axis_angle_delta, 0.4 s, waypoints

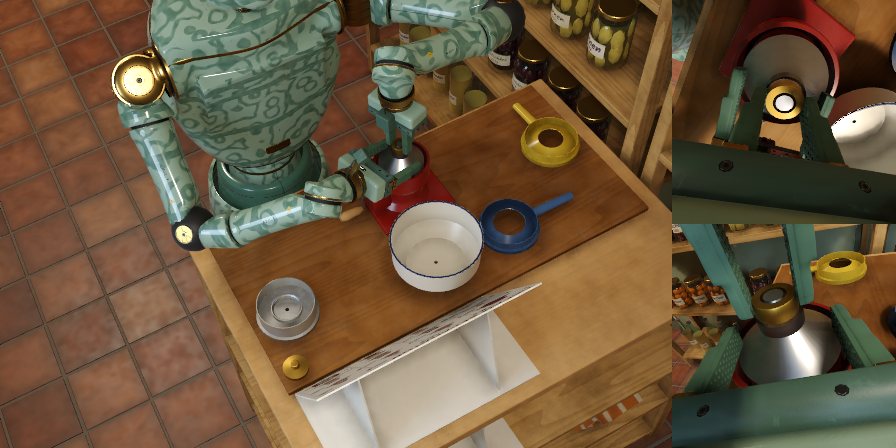R 415 174 147, -27 93 -23, 96 29 2, 81. L 413 178 185, 1 1 -100, 93 36 1, 32. Base. Camera 1457 -351 1533, -56 20 -81, 44 89 -8

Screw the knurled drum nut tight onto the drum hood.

right position: 0.0 -0.1 -1.0; rotation: -0.97 0.14 0.18 2.3; gripper: 8.8
left position: 0.2 0.0 0.0; rotation: -0.14 0.01 -0.99 0.8; gripper: 2.2
base: 0.0 0.0 0.0
